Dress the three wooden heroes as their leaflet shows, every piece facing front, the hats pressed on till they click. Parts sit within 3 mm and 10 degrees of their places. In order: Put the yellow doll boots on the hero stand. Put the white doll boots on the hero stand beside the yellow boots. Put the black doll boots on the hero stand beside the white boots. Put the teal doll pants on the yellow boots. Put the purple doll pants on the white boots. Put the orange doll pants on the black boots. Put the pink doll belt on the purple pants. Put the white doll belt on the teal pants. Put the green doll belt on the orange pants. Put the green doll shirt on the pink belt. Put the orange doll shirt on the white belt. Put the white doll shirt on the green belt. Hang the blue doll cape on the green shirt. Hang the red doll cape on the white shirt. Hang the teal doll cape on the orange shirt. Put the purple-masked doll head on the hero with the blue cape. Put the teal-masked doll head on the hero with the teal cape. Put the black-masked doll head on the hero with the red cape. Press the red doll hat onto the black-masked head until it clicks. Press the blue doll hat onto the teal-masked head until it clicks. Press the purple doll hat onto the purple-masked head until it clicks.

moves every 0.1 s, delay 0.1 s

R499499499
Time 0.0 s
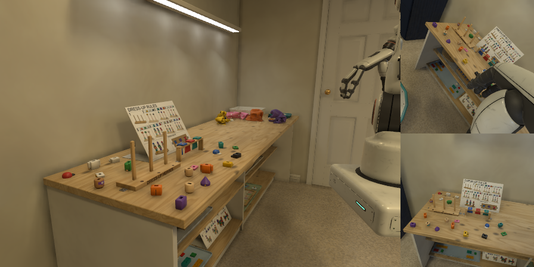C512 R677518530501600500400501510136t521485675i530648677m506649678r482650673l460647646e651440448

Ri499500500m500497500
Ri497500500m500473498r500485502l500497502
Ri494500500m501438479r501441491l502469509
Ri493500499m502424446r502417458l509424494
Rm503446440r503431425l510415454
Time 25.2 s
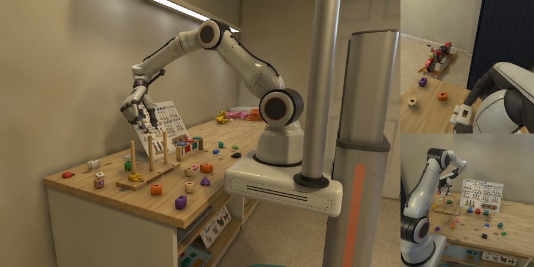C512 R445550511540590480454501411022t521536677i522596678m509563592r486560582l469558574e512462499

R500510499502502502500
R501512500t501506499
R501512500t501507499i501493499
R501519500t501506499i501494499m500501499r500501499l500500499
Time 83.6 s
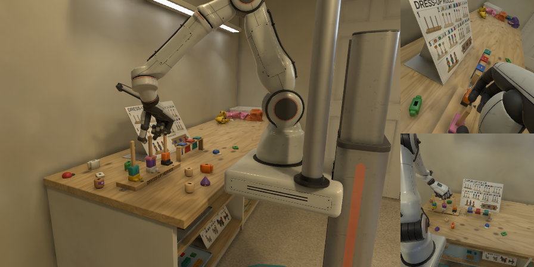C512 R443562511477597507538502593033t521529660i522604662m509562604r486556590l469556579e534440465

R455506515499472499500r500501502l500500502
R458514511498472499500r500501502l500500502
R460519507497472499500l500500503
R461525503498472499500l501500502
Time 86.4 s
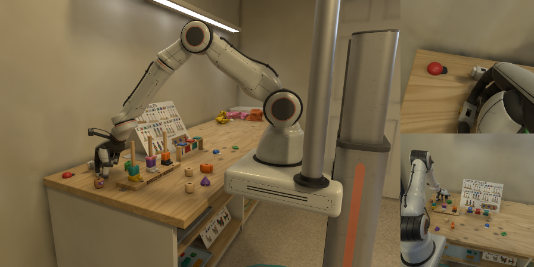C512 R390603509480597487445500583023t523535656i524597656m509562598r486557587l470557579e498468477

Rt501507498i501495499m500500496r500501496l500501497
Rm500500496r499501496l500501497
R501498500m500500496r499501497l500501497
R502490500500498500500t500504499i500496499m500501497r499502498
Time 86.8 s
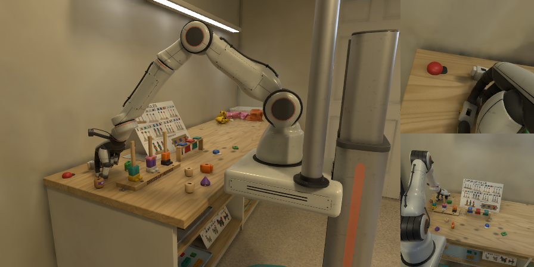C512 R390603509480597487445500584023t524536654i524597656m509562593r486559582l470558575e498468477

R504480499499494501500t500502500i500497500m500501499
R509473498499487502500i500497499m500501502r500501501l501499501
R515471497498479502500t500502499m500500503r500500502l501499502
R520470495498473503500t500503499
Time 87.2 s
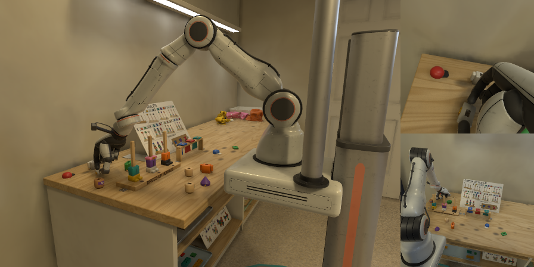C512 R392596508480597485437499578022t524536655i524596656m509563591r486560581l469559573e502463478

R523470494498471505500t500504499i500497499m501500500
R526472492497470506500i501496499m500500498r500501498l500501499
R525472491498469506500t501505498i501495498m500501497l500501498
R524471490499469505500r500501497
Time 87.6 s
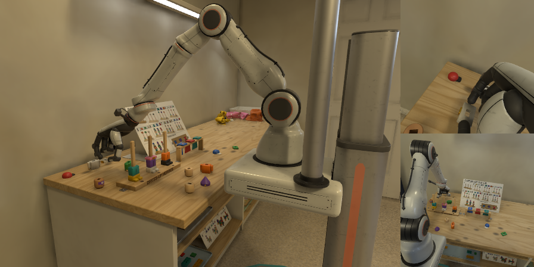C512 R400583505482595476411495546022t524536655i524596656m510563592r486560582l469558574e514454483

R523470490499469505500
R523471489500469503500t500507498i501494498m500500499
R523472489501468501500
R523473490502468499500
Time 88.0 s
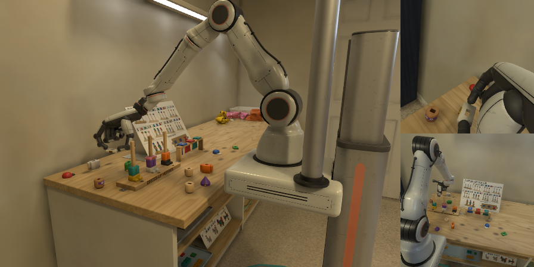C512 R410571501488595471401488502022t524536654i524596656m509564590r486561580l469559573e522449486

R523476490503469498500
R522478489503469498500
R521479488503469497500
R520482487503469496500
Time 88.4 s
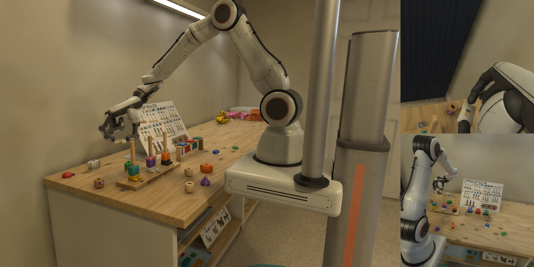C512 R420560496502597475411490456022t524536655i524596656m509564589r486561580l469559573e523449487

R520485486502470495500
R519490486502474496500
R516494488502478496500
R513500490501482497500
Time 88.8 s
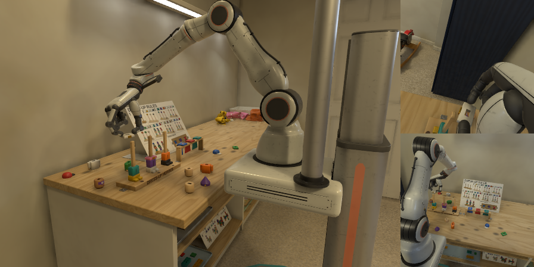C512 R429554491515598484436497423022t524536655i524596656m509564589r486561580l469559573e520450486

R509506493500487497500
R505505496500493498500
Rt500505498
R501499500t500505499i500495499
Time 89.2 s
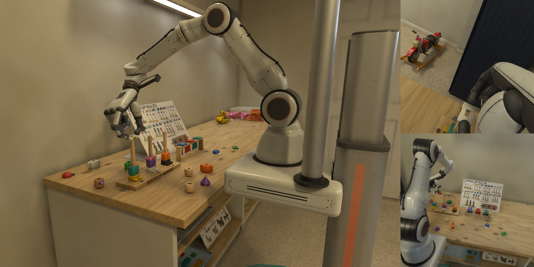C512 R433555488521597490453501412022t524536655i524596656m509564589r486561580l469559573e517452485

Rt500503499i500497499m500500501r500500501
R501500500m500499503r500499502l501499502
R501501501500502500500m500499504r500499503l501499503
R501503501500503499500m500499504
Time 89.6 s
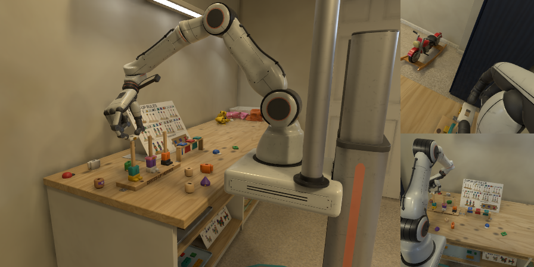C512 R433555488522597490453501412022t524536655i524596657m509564590r486560581l469559573e517453485

R501503501
R501504501
R501504501500500501500m500500501r500500501l501499501
R501504500
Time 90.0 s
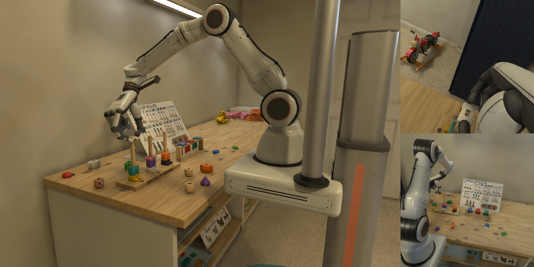C512 R433557488523597489451502413022t524536655i524596657m509563594r486560583l469558575e516453486

R501504500
R501504500
hold
R501500500
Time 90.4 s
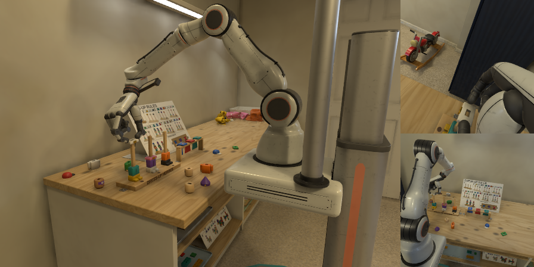C512 R433560488522597489451501413022t524536655i524596657m509563595r486560584l470557576e516453486

hold
hold
R501506500
R501514500
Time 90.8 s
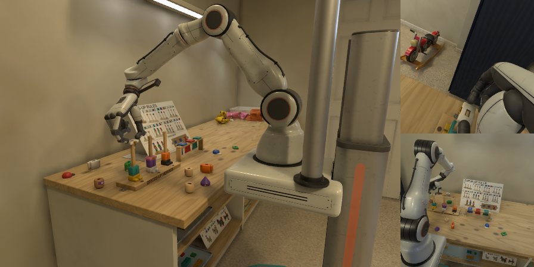C512 R433560488522597489451501413022t524536655i524596657m509563595r486560584l470557576e516454486

R501526500
R501534500
R501535500
R502533500t500504499i501496499
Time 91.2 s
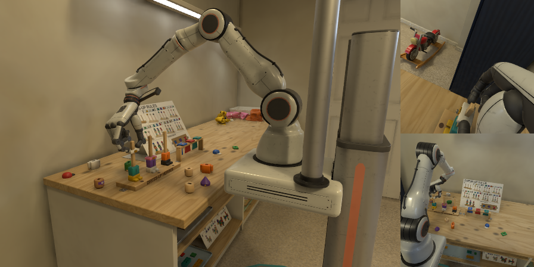C512 R433570488522597489451501413022t524536655i524596656m509563595r486560584l470557576e512457488

R502526500m500500498r499500499l500501499
R501517500t500505499i501495498m500501497r499501497l500501498
R501509500t500506499m500501496
Rt500504499i500496499l500501498
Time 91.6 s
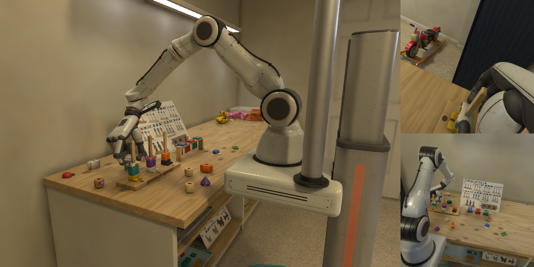C512 R433582488522597489451501413022t524536655i524596657m509563593r486560583l469558575e508461490

Rt500504499i500497500m500499500l501500500
Ri500497499
Rt500505499i500496499m500500501
Rt500506498m500501499r500500499l500501499
Rt500503499i500498499m500500499
R501499500t500499500i500500501m500499500r499500500l500500501
R501498500i500501500r500500501l500499501
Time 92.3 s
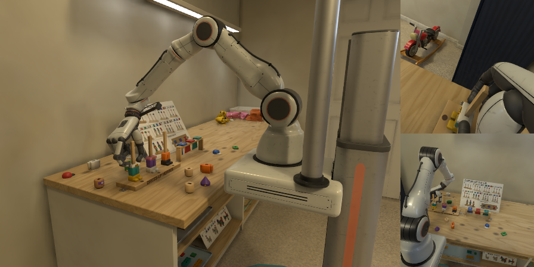C512 R433583488522597489451501413022t524536655i524596656m509563591r486560581l469559573e508462490

R501497500t500498500i500502500
R502494500t500497500i500503500l501500500
R501490500t499494504i499507504m500500505r500499503l501500502
R501483500t497495504i498506505m500500509r500500505l500500504
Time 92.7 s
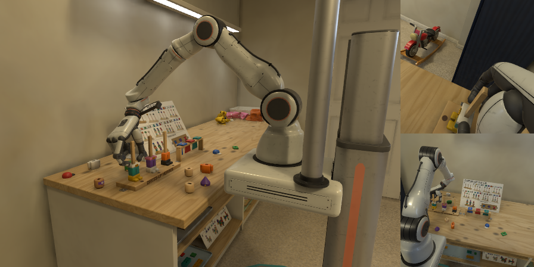C512 R433581488522597489451501413026t523533655i524598656m509562592r486560582l469558574e508461490

R500476501m500500509r500500506l501498507
R499466505500503500500t498499502i499502502m500500508r500501505l501499504
R497456511499507500500t501500502r500500503l500500502
R497449520497513501500t501500501m500500503r500500503l500500502
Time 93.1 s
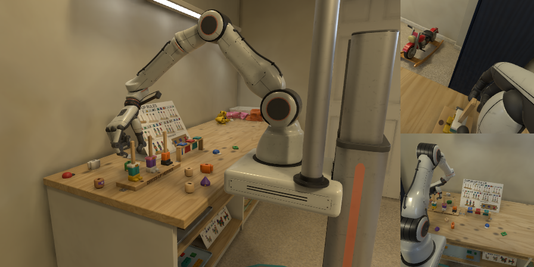C512 R432569490521597489448501415033t520529660i522604662m509562603r486560589l469557581e512457488

R497447531496519501500t501500500r500499502
R502454542495524501500r500499502
R511464551494527501500l501499501
R524478555493528501500r500499501l501499501
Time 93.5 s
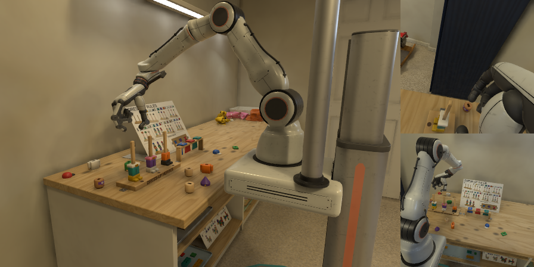C512 R432548504514596477425495434033t522529660i522605662m509562605r486559592l469557583e522450490

R536493553494527500500r500499501l501499501
R543504549496526499500r500499501l501499501
R547512544498524498500r500499501
R550516542499523497500r500499501
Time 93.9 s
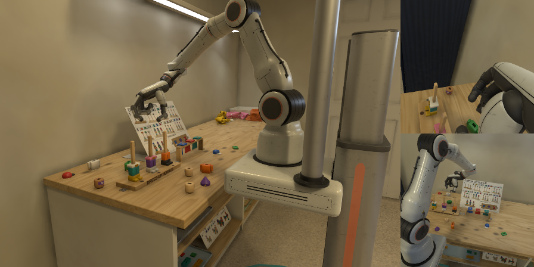C512 R446546526502594466405491470033t522529660i522605662m509562605r486558593l470555584e536445493

R551518540499523497500
R550519538499522497500
R550519538500522496500
R551519540500523496500
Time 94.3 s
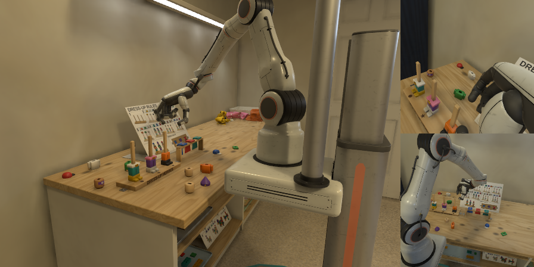C512 R467553544492593463400493504033t522529660i522605662m509562605r486557594l470555584e547442494

R550519540501523496500
R550519540501522496500
R550519539501522496500
R549520538501523496500
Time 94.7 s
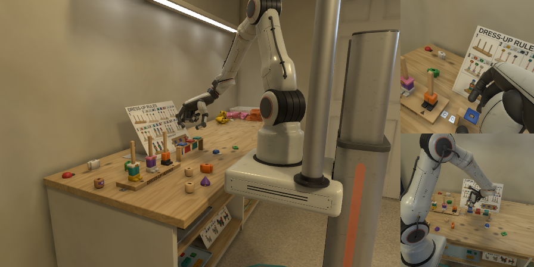C512 R488561562483593467408497538033t522529660i522605662m509562605r486557594l470555584e555441496

R549521538501523495500
R549520537501522495500
R549521536501522495500
R549522536501522496500
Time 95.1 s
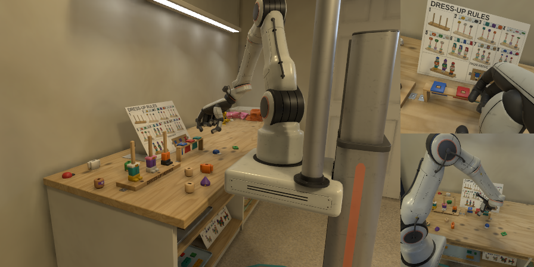C512 R509570579477593473426501567033t522529660i522605662m509562605r486557594l470555584e560443499

R549522536501522496500
R549522536501523496500
R549522536501523497500
R548521536502522498500
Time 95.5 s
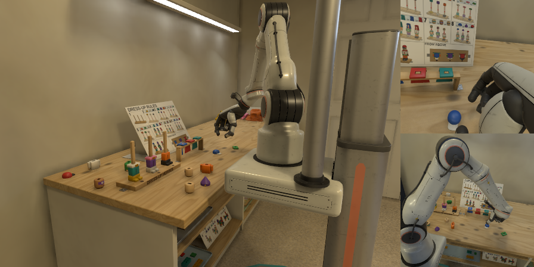C512 R530579595472594481452504588033t522529660i522605662m509562605r486557594l470555584e566446506

R547521537502521499500
R543520533502520500500
R538520529503518500500
R528518522503514499500
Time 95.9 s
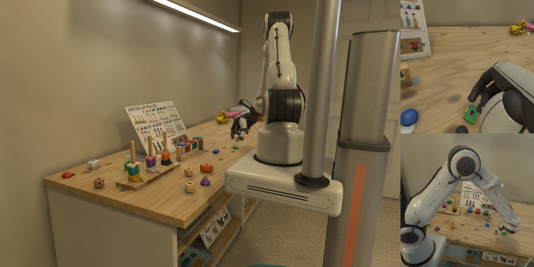C512 R549588611467594491481502598033t522529660i522605662m509562605r486557594l470555584e572451514

R519518517502511499500
R510514510501507500500
R504507503
R500502500501501499500
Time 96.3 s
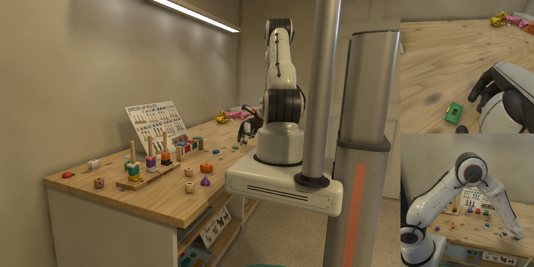C512 R556594618465594497494501600033t522529660i522605662m509562605r486557594l470555584e575456520

hold
hold
R489504501
R479510502t501503495i501497495
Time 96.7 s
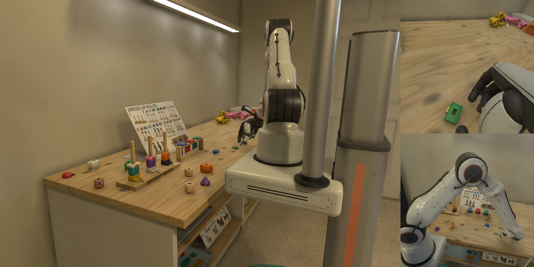C512 R556595618466594498495500600033t522529660i522605662m509562605r486557594l470555584e575457520

R481515501t500502500i500498500
R490515500t500504500i500496500m500500498r500500497l500501498
R496512500t500501500i500500499m500500501r500500501l500501500
R499507500t501501500i501498497m500500499r500500499l500501500
